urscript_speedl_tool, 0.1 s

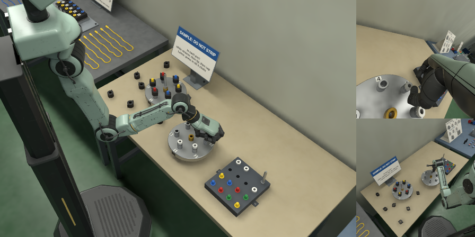R 135 1348 1050, 2 100 0, 98 -2 -22, 17, tips 22 31 129, 23 81 130, 8 53 87, -13 48 78. Base. Camera 2328, 0 75 66, 100 0 0

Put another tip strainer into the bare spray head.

speedl(in_tool([-0.133, 0.179, -0.025, -0.01, 0.00, 0.09]), a=5)
rq_move(217)
set_thumb([0.000, 0.000, 0.000])
set_index([0.000, 0.000, 0.000])
set_middle([0.000, 0.000, 0.000])
set_ring([0.000, -0.002, 0.013])
set_base([0.000, 0.000, 0.00])
